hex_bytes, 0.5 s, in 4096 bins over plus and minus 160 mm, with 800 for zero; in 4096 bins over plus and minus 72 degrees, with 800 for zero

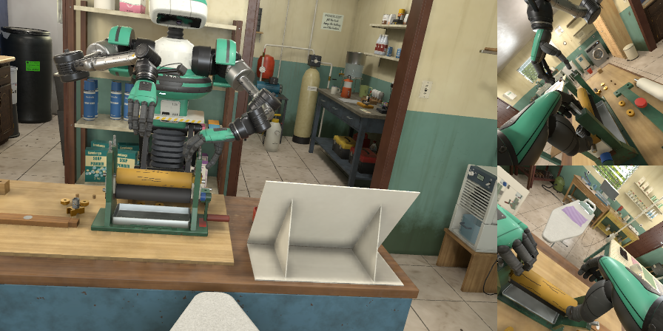R -256 316 1199, -1 100 -1, 15 -1 -99, 65, tips 15 7 125, 21 86 125, 4 87 125, -13 87 122, -28 89 109. L -103 404 1225, -34 94 -5, 93 35 11, 51, tips 15 -14 124, 21 -80 125, 4 -81 125, -13 -81 122, -27 -83 109. Base. Camera 630, 4 31 95, 99 -12 0

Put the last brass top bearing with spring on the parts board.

A3486CA4B8057FB81653D800800800800800800800800800800800800800800800800800800800800800772800800800800800800800800800800800800800800800800800800
